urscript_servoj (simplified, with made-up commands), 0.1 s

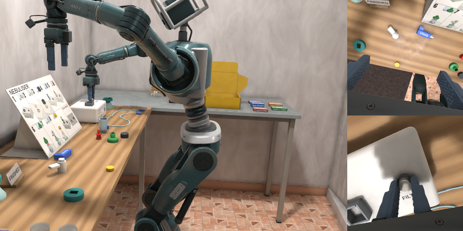R joints 101 52 -115 78 -80 75 -148, 529 -371 109, 1 0 -100, -17 -99 0, 20. L joints 147 53 -130 88 121 -100 26, 441 351 375, 0 0 -100, 0 -100 0, 110. Torso joints 383. Base. Camera 6 1524 522, 3 -97 -25, -100 -4 4
right: servoj([1.7614, 0.9154, -2.0074, 1.3565, -1.3977, 1.3158, -2.5759])
right: rq_move(210)
left: servoj([2.5637, 0.9177, -2.2671, 1.5336, 2.1071, -1.7503, 0.4599])
left: rq_move(0)
set_torso([0.383])
set_base([0.000, 0.000, 0.0000])

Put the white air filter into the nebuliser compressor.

right: servoj([1.7577, 0.9136, -2.0068, 1.3513, -1.3940, 1.3158, -2.5799])
right: rq_move(117)
left: servoj([2.5627, 0.9163, -2.2668, 1.5318, 2.1076, -1.7506, 0.4595])
set_base([0.000, 0.000, 0.0002])
